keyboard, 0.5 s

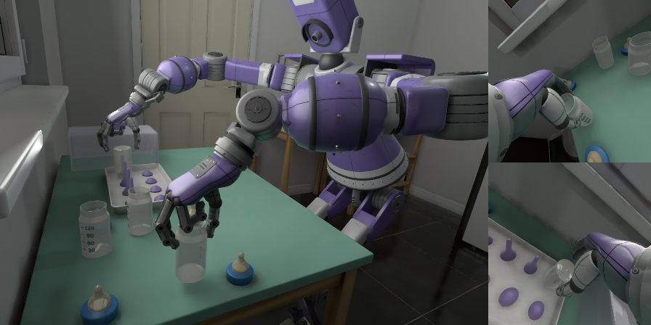R -364 253 875, 0 100 0, -88 0 -48, 71, tips 15 4 125, 24 90 126, 6 90 125, -10 40 66. L -68 262 417, 0 100 0, 88 0 47, 45, tips 15 -15 124, 24 -75 126, 6 -75 125, -10 -42 56. Base. Camera 1142, 2 30 95, 100 -7 0

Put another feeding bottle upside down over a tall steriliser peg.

R> d28 r39 s6 k6 e7 l11 L> d1 r35 w20 i12 q7 l1 x15 thumb 0 -2 0 index 0 1 0
